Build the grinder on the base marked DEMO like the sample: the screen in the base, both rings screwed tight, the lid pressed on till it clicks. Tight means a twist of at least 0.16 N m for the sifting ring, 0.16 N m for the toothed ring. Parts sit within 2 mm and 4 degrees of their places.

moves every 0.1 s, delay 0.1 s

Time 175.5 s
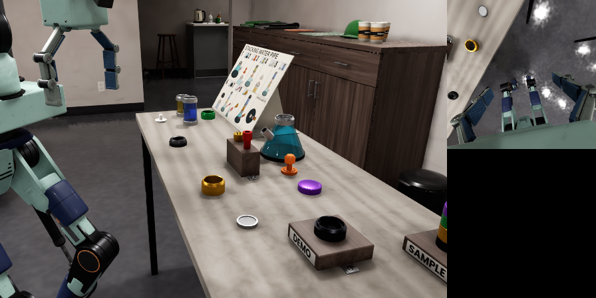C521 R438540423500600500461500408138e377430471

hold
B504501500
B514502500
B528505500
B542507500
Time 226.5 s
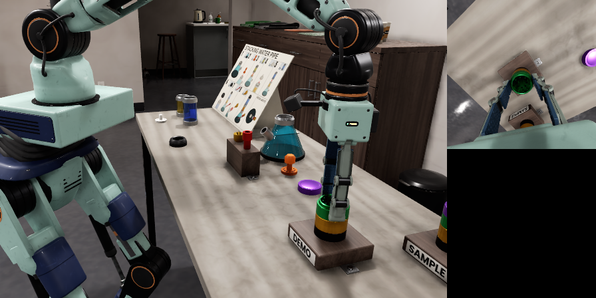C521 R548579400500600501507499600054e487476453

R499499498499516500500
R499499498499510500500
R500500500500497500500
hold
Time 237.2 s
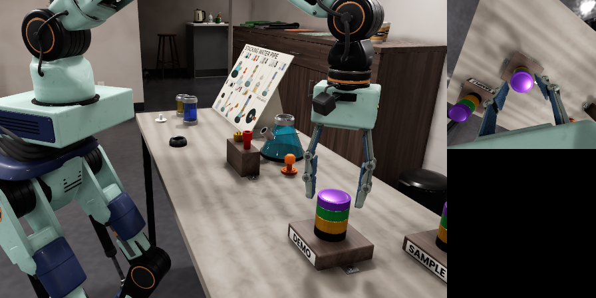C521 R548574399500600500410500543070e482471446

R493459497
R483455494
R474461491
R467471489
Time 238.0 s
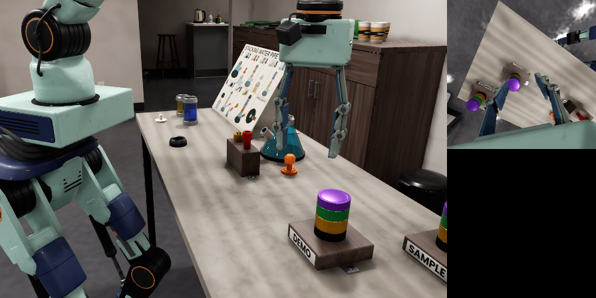C521 R532550395501600500410501543070e468454448

hold
hold
hold
hold
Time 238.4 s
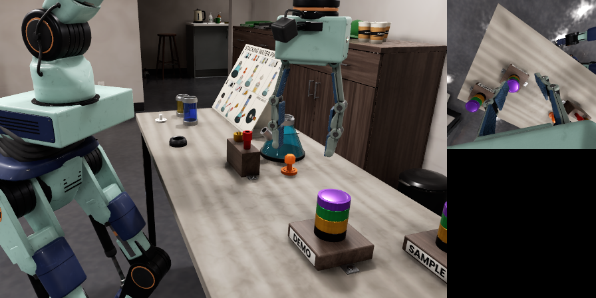C521 R531549394500600500410500543070e468453448

hold
hold
hold
hold
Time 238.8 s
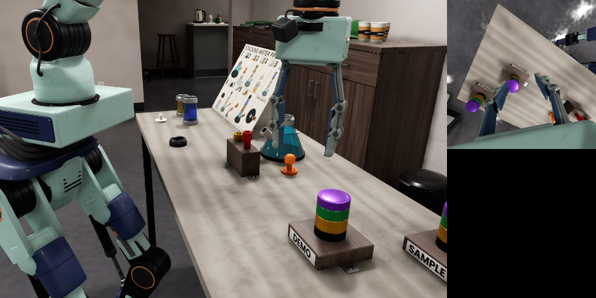C521 R531549394500600500410500543070e468453448

hold
hold
hold
hold
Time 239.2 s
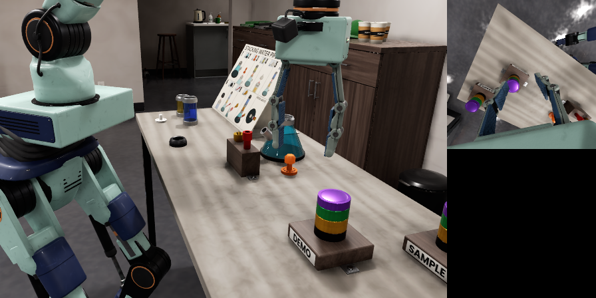C521 R531549394500600500410500543070e468453448

done
